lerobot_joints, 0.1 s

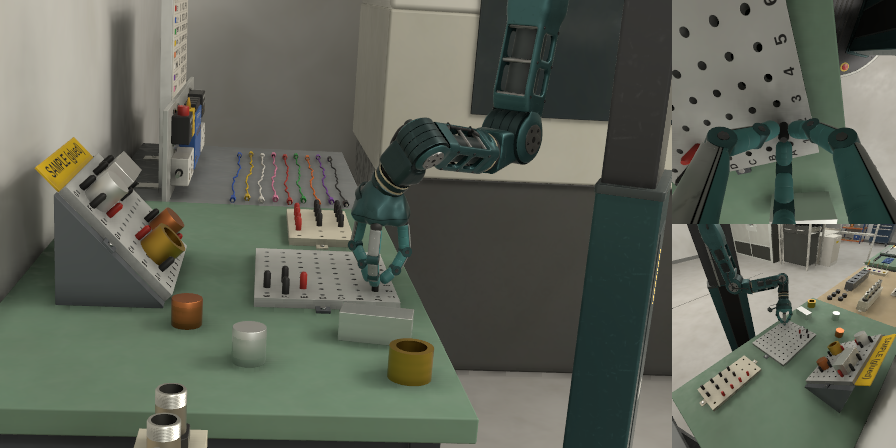R joints -71 2 97 -40 -97 -96, 248 271 43, 0 0 -100, -94 33 0, 13, tips 0 -15 152, 12 7 151, -13 8 151. Torso joints 811. Base. Camera -238 1686 499, 36 -90 -24, -92 -38 6
{"j1.pos": -71.0, "j2.pos": 2.0, "j3.pos": 97.3, "j4.pos": -40.4, "j5.pos": -97.3, "j6.pos": -95.5, "grip.pos": 9, "thumb_x.pos": 0.0, "thumb_y.pos": -14.6, "thumb_z.pos": 151.5, "index_x.pos": 12.3, "index_y.pos": 7.1, "index_z.pos": 151.3, "middle_x.pos": -13.4, "middle_y.pos": 7.8, "middle_z.pos": 151.1, "t1.pos": 811.3, "forward.pos": 0.0, "left.pos": 0.0, "turn_left.pos": 0.0}

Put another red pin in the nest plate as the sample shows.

{"j1.pos": -69.4, "j2.pos": 1.5, "j3.pos": 103.3, "j4.pos": -40.8, "j5.pos": -100.4, "j6.pos": -100.4, "grip.pos": 15, "thumb_x.pos": 0.0, "thumb_y.pos": -19.4, "thumb_z.pos": 152.2, "index_x.pos": 16.7, "index_y.pos": 9.8, "index_z.pos": 152.3, "middle_x.pos": -18.3, "middle_y.pos": 10.4, "middle_z.pos": 152.0, "t1.pos": 811.3, "forward.pos": 0.1, "left.pos": 0.0, "turn_left.pos": 0.0}
